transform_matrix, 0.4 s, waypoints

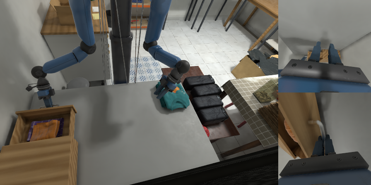R 376 -455 84, 56 8 -82, -82 -11 -57, 10. L 382 218 210, 27 -51 -82, 95 27 15, 27. Base. Camera 854 -11 900, -58 13 -81, 9 99 10
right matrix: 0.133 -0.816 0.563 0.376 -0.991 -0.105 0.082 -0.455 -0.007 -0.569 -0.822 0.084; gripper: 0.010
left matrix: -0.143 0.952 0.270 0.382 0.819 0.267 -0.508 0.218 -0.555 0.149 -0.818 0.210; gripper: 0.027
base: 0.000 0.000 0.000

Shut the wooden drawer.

right matrix: 0.128 -0.817 0.563 0.497 -0.992 -0.098 0.083 -0.441 -0.012 -0.569 -0.822 0.083; gripper: 0.007
left matrix: -0.144 0.953 0.268 0.384 0.819 0.267 -0.508 0.218 -0.555 0.147 -0.819 0.209
